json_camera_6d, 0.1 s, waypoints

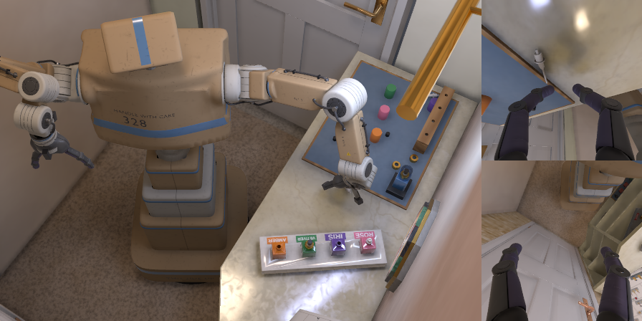R -476 11 1551, 2 47 88, 100 0 -3, 126, tips 0 -74 146, 0 74 147. L 304 63 1863, -17 10 98, -89 42 -20, 29, tips 0 26 146, 0 -20 146. Base. Camera 2571, -2 -47 -88
{"right": {"position": [-0.476, 0.011, 1.551], "rotation": [0.011, -0.881, 0.472, 1.000, -0.001, -0.025], "gripper": 0.126, "thumb": [0.000, -0.074, 0.146], "index": [0.000, 0.074, 0.147]}, "left": {"position": [0.304, 0.063, 1.863], "rotation": [0.431, 0.902, -0.014, -0.886, 0.420, -0.198], "gripper": 0.029, "thumb": [0.000, 0.026, 0.146], "index": [0.000, -0.020, 0.146]}, "base": [0.000, 0.000, 0.000]}

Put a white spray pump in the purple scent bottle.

{"right": {"position": [-0.477, 0.011, 1.551], "rotation": [0.011, -0.881, 0.473, 1.000, 0.000, -0.023], "gripper": 0.126, "thumb": [0.000, -0.074, 0.146], "index": [0.000, 0.074, 0.147]}, "left": {"position": [0.303, 0.063, 1.863], "rotation": [0.434, 0.901, -0.010, -0.883, 0.423, -0.201], "gripper": 0.031, "thumb": [0.000, 0.024, 0.146], "index": [0.000, -0.024, 0.147]}, "base": [0.003, 0.012, -0.002]}
